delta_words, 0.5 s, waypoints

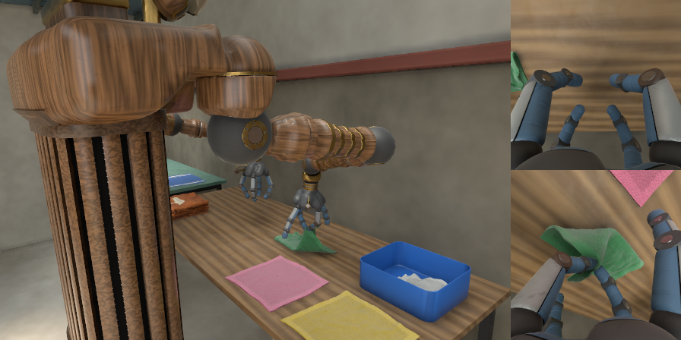R 196 555 1334, -6 99 10, -54 -12 83, 1, tips 0 -12 175, 116 0 177, 0 8 173, -116 0 177. L -12 500 1647, 0 100 0, -98 0 22, 70, tips 0 45 179, 45 0 179, 0 -45 179, -45 0 179. Base. Camera 649, -1 22 98, 100 4 0

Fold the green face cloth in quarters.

R right 15 down 13 near 23 tipaway 2 tipleft 2 close 1t500513492i500500500m500483488r500500500 L right 0 open 1t500500500i500500500m500500500r500500500 B500500500
